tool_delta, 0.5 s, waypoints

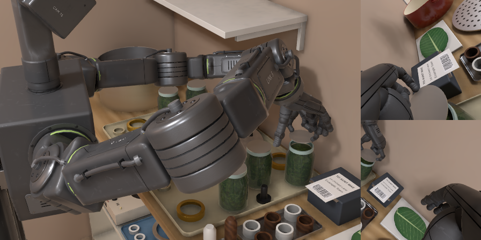R 211 487 806, 0 100 0, 87 0 50, 81, tips 13 -10 103, 18 89 104, 3 90 105, -11 90 102, -24 88 86. L 304 674 1110, 0 100 0, -67 0 74, 36, tips 13 -6 95, 13 -73 96, 5 -38 54, -8 -35 48, -18 -35 44. Base. Camera 832, -2 49 87, 100 3 0

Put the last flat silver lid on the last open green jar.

R500499500500500500500 L489503500500499502485t500495499i500506499m500500500r500500500l500500500 B500500500
